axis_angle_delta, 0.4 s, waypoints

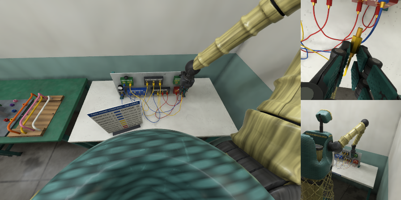R 575 -340 267, 7 -2 -100, -24 -97 0, 14. Base. Head -10 55. Camera 122 -12 866, 56 -10 -82, -17 -99 0

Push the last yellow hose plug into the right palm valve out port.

position: 2.1 0.5 -1.6; rotation: 0.03 0.01 1.00 5.8; gripper: 0.0
base: 0.0 0.0 0.0
